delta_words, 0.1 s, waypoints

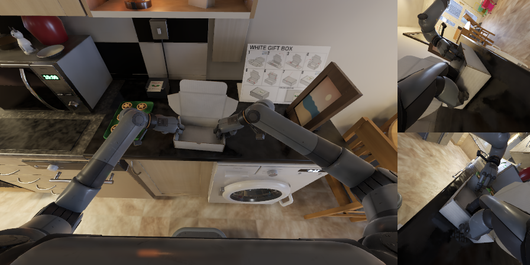R 117 557 406, -4 99 16, -100 -5 3, 3, tips 16 40 121, 25 61 124, 6 60 123, -14 43 56. L -104 550 429, 22 88 42, -98 20 8, 4, tips 16 -39 121, 25 -58 123, 6 -60 123, -14 -43 56. Base. Head 1 52. Camera 589, 0 79 61, 100 0 0

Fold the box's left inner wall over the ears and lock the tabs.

R right 1 down 7 near 2 tipaway 0 close 3t504524488i499486495m500487495r500500500 L right 1 down 14 away 1 tipnear 7 cw 1 tipleft 7 close 3t504478491i499509497m500515492r500500500 B500500500 E502498
